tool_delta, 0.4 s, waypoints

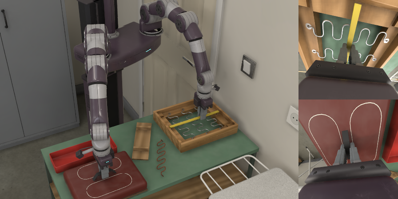R -179 1188 1132, 0 100 1, -46 -1 89, 16. L 269 1208 1543, 1 100 -1, 45 -1 -89, 13. Base. Camera 1257, 0 58 81, 100 -1 0

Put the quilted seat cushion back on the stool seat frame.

R498501490500500500495 L500500504500500500487 B500500500
